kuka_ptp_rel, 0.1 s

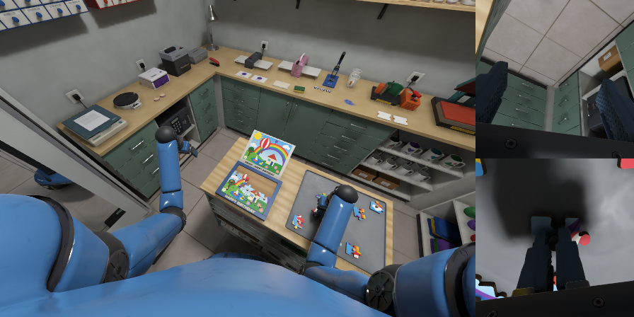R joints 28 0 105 0 -105 -11, 391 -380 29, 0 0 -100, 28 96 0, 10. L joints 14 20 102 5 -102 -14, 590 324 168, 35 -1 -94, 3 100 0, 94. Torso joints 765. Base. Camera 103 7 822, 59 6 -81, 9 -100 0

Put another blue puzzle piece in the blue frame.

R: PTP_REL {A1 0.00, A2 0.05, A3 0.20, A4 0.00, A5 -0.26, A6 0.00}
R: GRIP(0.0)
